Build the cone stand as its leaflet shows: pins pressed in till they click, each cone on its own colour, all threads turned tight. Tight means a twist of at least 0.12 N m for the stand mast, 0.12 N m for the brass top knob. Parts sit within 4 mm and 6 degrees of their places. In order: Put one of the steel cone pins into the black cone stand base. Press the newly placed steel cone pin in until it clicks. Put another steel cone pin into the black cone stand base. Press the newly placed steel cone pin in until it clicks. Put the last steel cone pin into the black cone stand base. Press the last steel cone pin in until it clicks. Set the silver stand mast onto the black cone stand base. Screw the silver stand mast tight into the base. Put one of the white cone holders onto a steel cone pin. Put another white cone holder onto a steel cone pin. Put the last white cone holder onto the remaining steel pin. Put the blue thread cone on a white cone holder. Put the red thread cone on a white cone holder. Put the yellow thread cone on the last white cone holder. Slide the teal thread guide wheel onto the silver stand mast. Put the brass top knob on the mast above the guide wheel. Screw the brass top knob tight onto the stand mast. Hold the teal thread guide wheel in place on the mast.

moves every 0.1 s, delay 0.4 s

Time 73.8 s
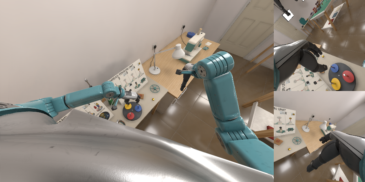C557 R566594327500600500533500595096t515488623i521606624m504606625e589588254 L495641318505600502404505473043t515483625i524425626m507424626e403586286 E517558

L481493515499491502500
L470491523499487502500
L463490529499484503500
L460488532498483503500
L460488532498482503500
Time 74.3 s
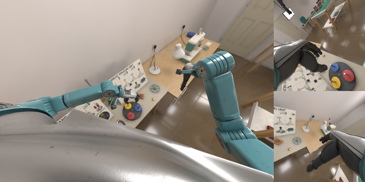C557 R566593327500600500533500595096t515488623i521606624m504606625e588588254 L491639321504600501406504467044t515483625i524424626m507424626e400584286 E517558

L460488532498482503500
L460489532498483503500
L459489531498484503500
L457490530498485503500
L456491528498486502500
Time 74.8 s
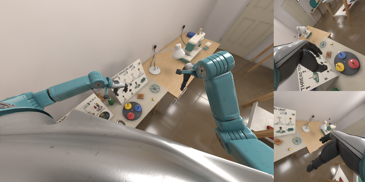C557 R566593327500600500533500595096t515488623i521606624m504606625e588588254 L471633338499600498421498439044t515483625i524424626m507424626e392575286 E517558

L455491527499487501500
L454492525499489501500
L453494524499491501500
L452495523500492501500
L452496521500493501500
